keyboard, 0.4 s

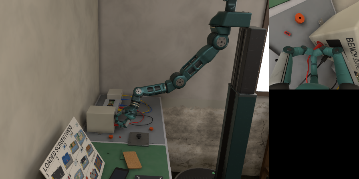R -81 749 1471, -61 79 2, -31 -27 91, 0, tips 0 -10 137, 5 3 134, -9 5 137. Base. Camera 791, 1 33 95, 100 -3 0

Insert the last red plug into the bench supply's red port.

> d9 r1 s1 z15
